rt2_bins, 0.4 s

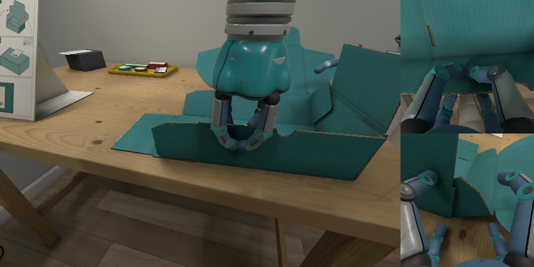R 544 -191 63, -15 94 -30, 86 -2 -52, 95, tips 0 -55 123, 55 0 123, 0 54 123, -54 0 123. L 367 -8 54, 2 0 -100, 65 -76 1, 1, tips 0 6 121, 7 0 122, 0 -8 121, -7 0 122. Base. Head 9 33. Camera 165 14 194, 83 13 -55, 16 -99 0

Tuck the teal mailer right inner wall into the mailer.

0 134 136 139 126 86 132 65 128 129 128 128 128 128 128 128 128 128 128 128 128 128 128 128 128 128 255 128 128 128 128 128 128 128 128 128 128 128 128 128 128 128 128 128
